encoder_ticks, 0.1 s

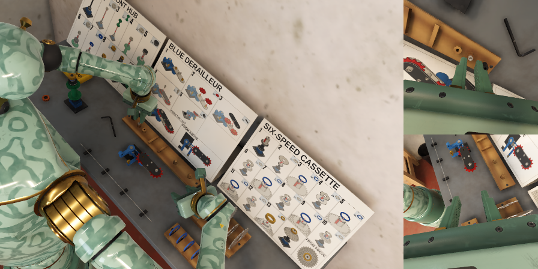R joints 21 71 -40 116 -94 57 -72, 367 -236 170, 15 69 -71, 98 -21 1, 38. L joints 59 18 -75 69 89 -98 96, 502 118 59, 0 0 -100, -30 95 0, 16. Torso joints 456. Base. Camera -140 -610 1314, 49 34 -80, 71 -69 14
2286,2853,1591,3365,975,2699,1225,38,2723,2255,1190,2830,3062,933,3142,16,456,0,0,2048

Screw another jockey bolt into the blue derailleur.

2286,2853,1591,3365,975,2699,1225,38,2724,2253,1191,2825,3065,933,3142,15,456,0,0,2048
